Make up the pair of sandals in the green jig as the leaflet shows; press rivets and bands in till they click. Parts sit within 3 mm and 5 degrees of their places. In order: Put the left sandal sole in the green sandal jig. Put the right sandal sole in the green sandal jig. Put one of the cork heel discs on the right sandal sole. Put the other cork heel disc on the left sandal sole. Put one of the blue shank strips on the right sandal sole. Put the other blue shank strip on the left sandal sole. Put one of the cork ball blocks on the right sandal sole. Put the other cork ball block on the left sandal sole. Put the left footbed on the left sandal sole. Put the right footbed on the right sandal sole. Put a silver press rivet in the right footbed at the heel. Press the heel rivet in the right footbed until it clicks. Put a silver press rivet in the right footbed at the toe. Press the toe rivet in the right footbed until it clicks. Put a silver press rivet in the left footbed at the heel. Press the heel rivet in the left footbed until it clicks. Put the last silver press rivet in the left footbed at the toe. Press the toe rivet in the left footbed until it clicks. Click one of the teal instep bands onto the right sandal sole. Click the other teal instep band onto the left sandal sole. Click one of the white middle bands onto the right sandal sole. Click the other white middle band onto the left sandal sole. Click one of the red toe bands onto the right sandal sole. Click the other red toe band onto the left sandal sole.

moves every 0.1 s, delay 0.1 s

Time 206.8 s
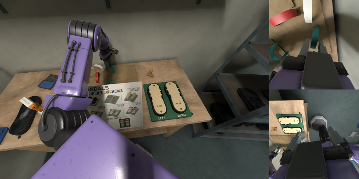C556 R604553273500600500531500405094e610527194 L444644408500600500539500592034e455546337 E534555

L500501500
L500500499500500500466
hold
hold
L500500500
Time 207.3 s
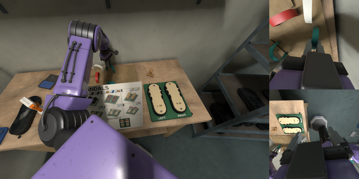C556 R604553273500600500531500405094e610527194 L444644408500600500539500592019e455546337 E534555

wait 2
L501490500
L503480499500501500500
L512471494500507500500
L523470487500513500500
L533478482500519500500
L538487479500522500500
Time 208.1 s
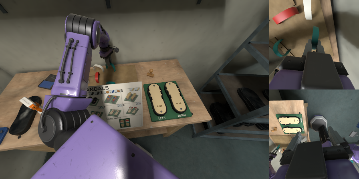C556 R604553273500600500531500405094e610527194 L448636406501600500547499589019e458538332 E534555

L540495478499524500500e520483486
L541498478499525500500e520485486
L541498478499525500500
L541498478500524500500
L541498478500524500500
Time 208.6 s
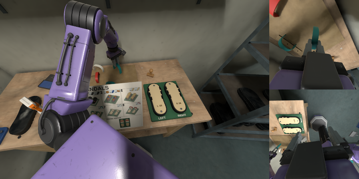C556 R604553273500600500531500405094e610527194 L465634397500600500574500567019e465531327 E534555

L541498478500524500500
L541498478500524500500
L541498478500524500500
L541498478499524500500
L541498478499524499500
